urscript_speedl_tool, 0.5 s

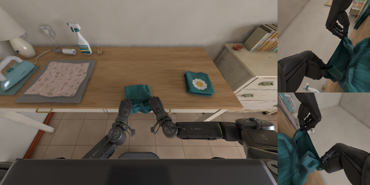R 73 523 312, -8 60 80, -49 -72 49, 0, tips 11 33 104, 19 42 106, 2 41 107, -11 38 102, -24 40 91. L -62 523 298, -8 59 80, -38 73 -58, 0, tips 12 -35 104, 18 -42 105, 4 -43 107, -10 -38 102, -24 -40 92. Base. Head 0 54. Camera 1403, 0 81 58, 100 0 0

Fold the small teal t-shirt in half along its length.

speedl(in_tool([-0.023, 0.046, -0.016, 0.10, 0.05, 0.00]), a=5) # right
rq_move(255) # right
set_thumb([0.000, 0.000, 0.000]) # right
set_index([0.000, 0.000, 0.000]) # right
set_middle([0.000, 0.000, 0.000]) # right
set_ring([0.000, 0.000, 0.000]) # right
set_little([0.000, 0.000, 0.000]) # right
speedl(in_tool([-0.023, -0.048, -0.017, -0.09, 0.05, 0.00]), a=5) # left
rq_move(255) # left
set_thumb([0.000, 0.000, 0.000]) # left
set_index([0.000, 0.000, 0.000]) # left
set_middle([0.000, 0.000, 0.000]) # left
set_ring([0.000, 0.000, 0.000]) # left
set_little([0.000, 0.000, 0.000]) # left
set_base([0.000, 0.000, 0.000])
set_head([0.00, 0.00])
